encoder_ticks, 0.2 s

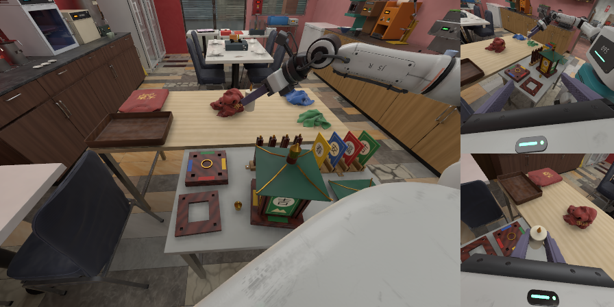R joints 129 82 -124 105 -85 46 1, 569 -388 338, 69 26 -67, 35 -94 0, 36. L joints 44 65 -12 99 -48 90 -31, 415 236 436, 5 -90 -44, -94 -20 29, 128. Torso joints 397. Base. Head -32 45. Camera 139 -43 608, 60 -37 -71, -53 -85 0
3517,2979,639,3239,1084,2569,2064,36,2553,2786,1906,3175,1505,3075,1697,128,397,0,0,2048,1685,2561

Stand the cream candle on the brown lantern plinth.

3441,2874,653,3226,968,2497,2255,26,2551,2786,1907,3174,1505,3074,1695,128,398,0,0,2048,1687,2561
